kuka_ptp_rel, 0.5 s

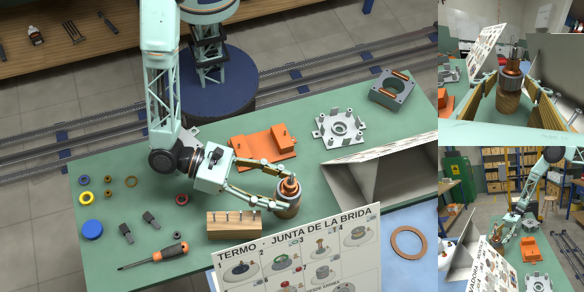R joints 23 74 82 94 77 24, 1007 -62 105, 53 83 -17, 84 -54 0, 82. Torso joints 235. Base. Camera 1534 -377 1286, -52 14 -85, 30 95 -3

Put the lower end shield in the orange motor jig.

PTP_REL {A1 0.00, A2 -1.07, A3 0.71, A4 -0.08, A5 -0.03, A6 0.36}
GRIP(82.9)
